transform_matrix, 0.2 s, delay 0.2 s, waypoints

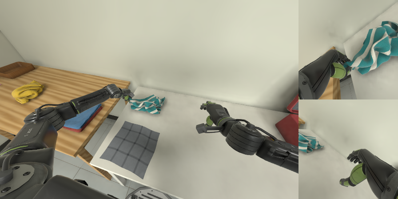R 483 -134 217, 41 8 -91, 89 15 42, 72, tips 15 3 124, 21 91 125, 4 90 125, -13 91 122, -28 92 108. L 605 344 76, 10 0 -100, -99 -5 -10, 0, tips 18 -49 120, 24 -59 126, 4 -54 124, -13 -52 122, -28 -53 109. Base. Head 17 43. Camera 102 25 627, 70 22 -68, 30 -96 0
right matrix: -0.175 0.893 0.414 0.483 0.985 0.154 0.084 -0.134 0.011 0.422 -0.907 0.217; gripper: 0.072; thumb: 0.015 0.003 0.124; index: 0.021 0.091 0.125; middle: 0.004 0.090 0.125; ring: -0.013 0.091 0.122; little: -0.028 0.092 0.108
left matrix: 0.051 -0.994 0.097 0.605 -0.999 -0.052 -0.004 0.344 0.009 -0.097 -0.995 0.076; gripper: 0.000; thumb: 0.018 -0.049 0.120; index: 0.024 -0.059 0.126; middle: 0.004 -0.054 0.124; ring: -0.013 -0.052 0.122; little: -0.028 -0.053 0.109
base: 0.000 0.000 0.000
head: 0.300 0.751

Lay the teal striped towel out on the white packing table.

right matrix: -0.174 0.893 0.414 0.483 0.985 0.154 0.083 -0.134 0.011 0.422 -0.906 0.217; index: 0.021 0.090 0.125; ring: -0.013 0.090 0.122; little: -0.028 0.093 0.108
left matrix: 0.034 -0.976 0.215 0.602 -0.999 -0.036 -0.002 0.321 0.009 -0.215 -0.977 0.136; thumb: 0.019 -0.071 0.107; index: 0.019 -0.037 0.117; middle: 0.004 -0.048 0.121; little: -0.027 -0.053 0.109
head: 0.296 0.752
